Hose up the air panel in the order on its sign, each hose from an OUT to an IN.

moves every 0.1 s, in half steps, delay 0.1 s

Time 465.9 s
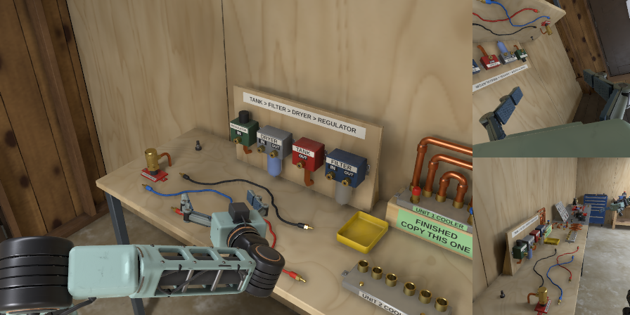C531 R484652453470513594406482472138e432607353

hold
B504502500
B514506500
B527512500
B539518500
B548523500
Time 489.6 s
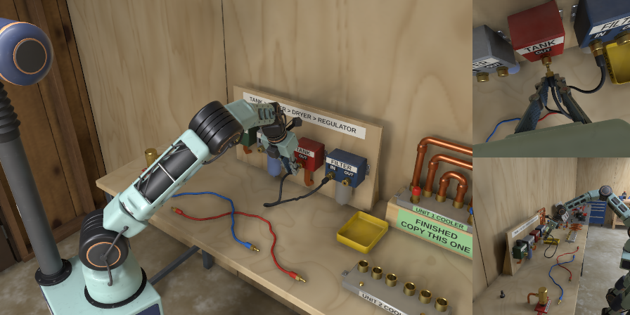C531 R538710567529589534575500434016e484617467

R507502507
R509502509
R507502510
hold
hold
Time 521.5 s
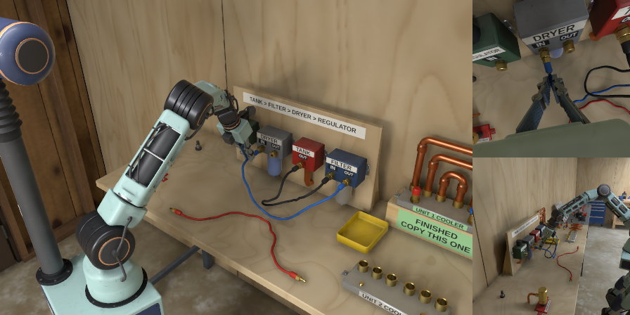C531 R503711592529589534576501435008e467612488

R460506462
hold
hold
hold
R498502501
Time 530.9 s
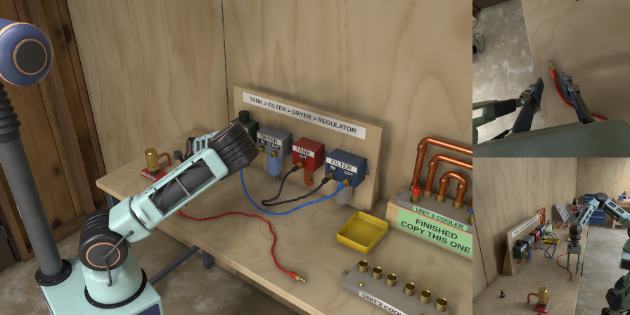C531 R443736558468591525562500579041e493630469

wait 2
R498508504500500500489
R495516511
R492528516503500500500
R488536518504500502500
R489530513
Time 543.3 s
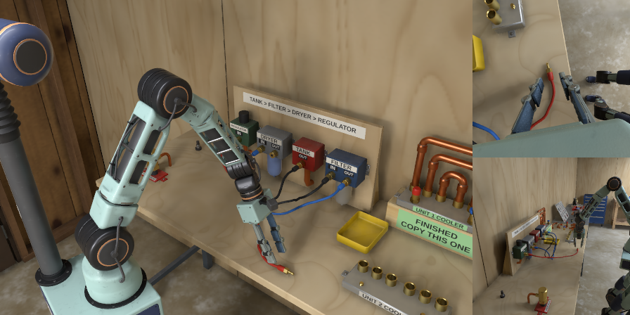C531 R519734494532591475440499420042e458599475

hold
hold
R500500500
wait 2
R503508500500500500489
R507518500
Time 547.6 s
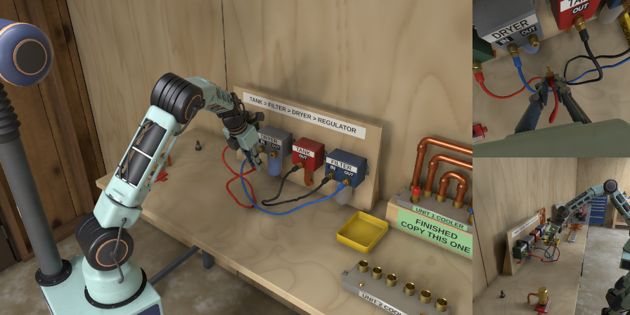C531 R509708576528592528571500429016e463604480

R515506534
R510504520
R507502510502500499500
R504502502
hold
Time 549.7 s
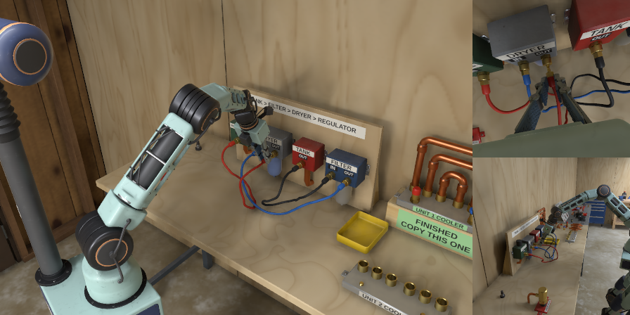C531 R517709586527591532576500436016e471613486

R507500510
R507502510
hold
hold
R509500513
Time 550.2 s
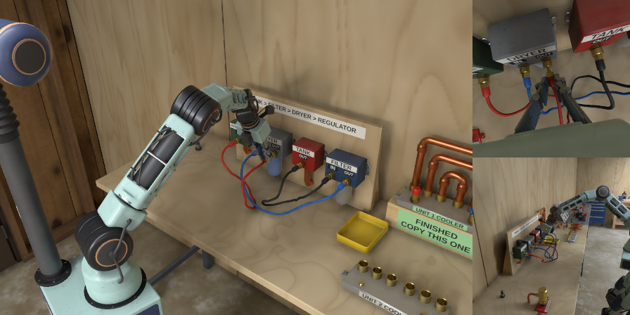C531 R518709587527591532576500435016e472615487

R514498519
R516500523
R515498521
R519500526
R520500528
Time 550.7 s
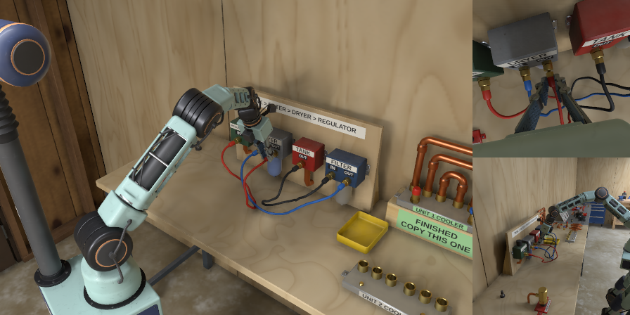C531 R519709588526592530576499435016e473618489

R522498526
R520498525
hold
hold
hold
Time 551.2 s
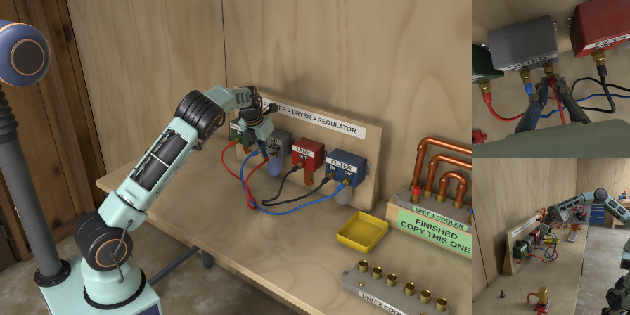C531 R520709589525592529576500435016e474620491

hold
R512498516
R506498508
R501498502
R499500498
R496500498
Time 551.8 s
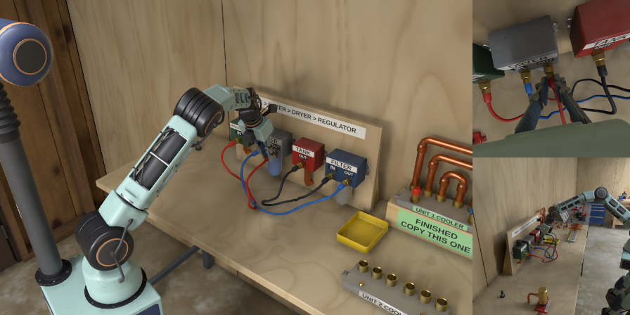C531 R520709589527591532576500435016e473617489

R495500496
hold
hold
R499498498500500500500
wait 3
R500500500
hold
hold
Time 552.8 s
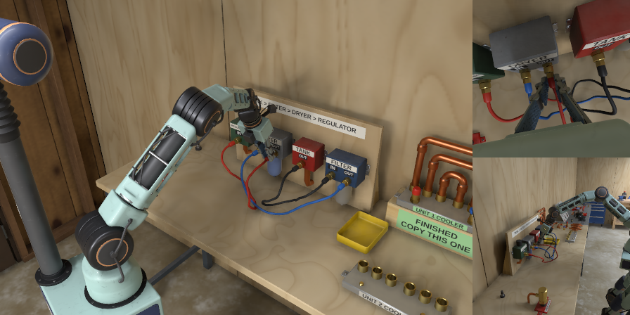C531 R520709589528590533576500435016e473616488

hold
R500500500500500500540
R500500500500500500540
R500500500500500500540
R500500500500500500537
hold
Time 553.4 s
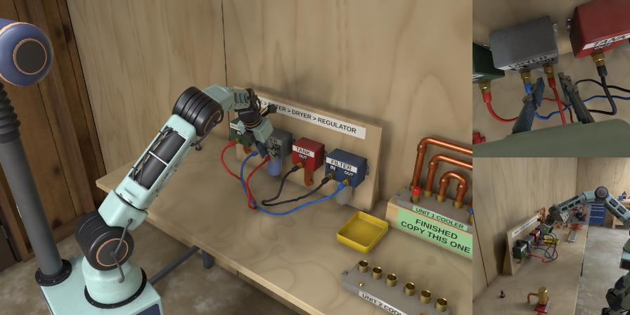C531 R520709589528590532576500435044e472616489

hold
R499496498
R493486493
R487472485
R481458477
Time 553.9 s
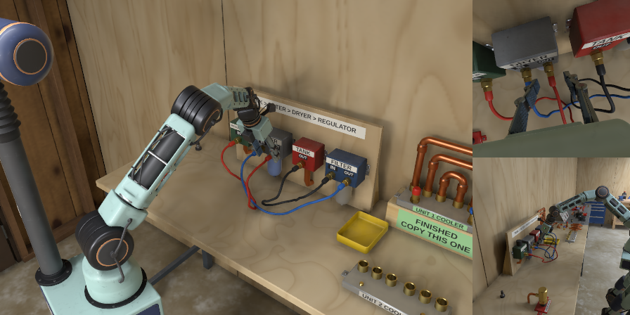C531 R519707588528590533576500435062e472615488

R475446469
R463436455
R453434445
R449438436
R449446436
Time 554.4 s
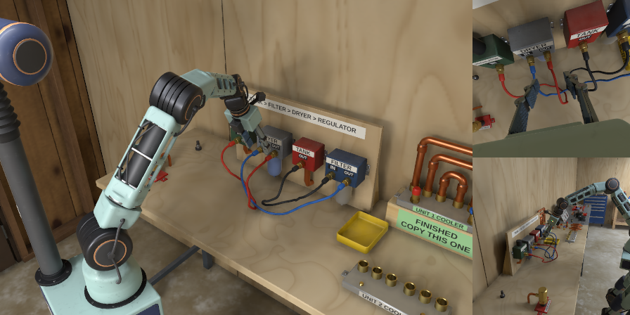C531 R509691577528590533576500435062e463602477

R456460446
R463470455e462472458
R472480468
R483490480
R491496491
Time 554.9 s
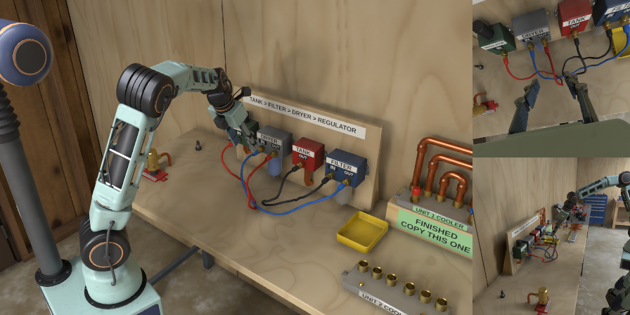C531 R499682564528590533576500435062e450592464

hold
hold
hold
hold
hold
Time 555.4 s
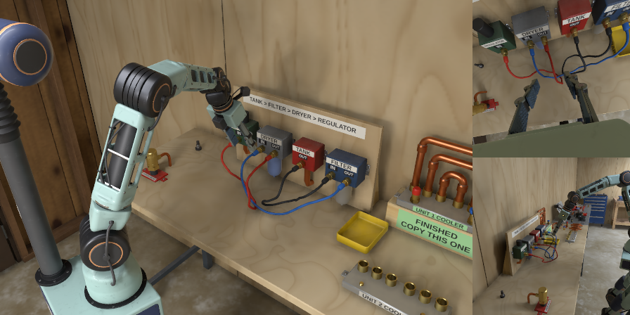C531 R498682564528590533576500435062e449591463

hold
hold
hold
hold
hold
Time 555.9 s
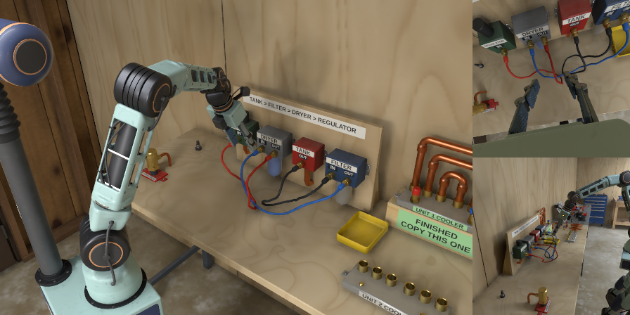C531 R498682564528590533576500435062e449591463

done
